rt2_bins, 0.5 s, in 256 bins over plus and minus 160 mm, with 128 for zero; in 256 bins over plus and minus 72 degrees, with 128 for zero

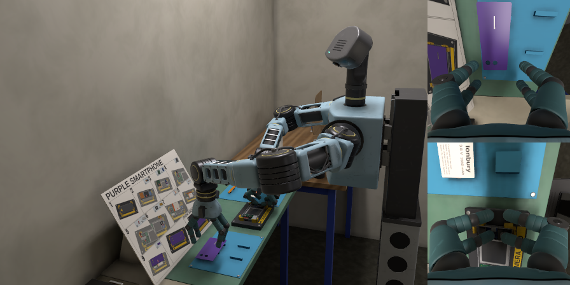R 375 -44 819, 14 -25 -96, -99 -4 -13, 11, tips 19 -14 109, 19 14 109, -19 11 104, -19 -14 109. L 426 342 874, 1 0 -100, -100 -4 -1, 63, tips 19 40 131, 19 -40 131, -19 -40 131, -19 40 131. Base. Camera -43 1345 1512, 38 -88 -29, -92 -39 -4

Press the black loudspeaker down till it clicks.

0 128 127 122 128 128 128 228 128 128 128 128 128 128 128 132 132 128 128 129 128 128 128 128 128 128 109 128 128 128 128 128 128 128 128 128 128 128 128 128 128 128
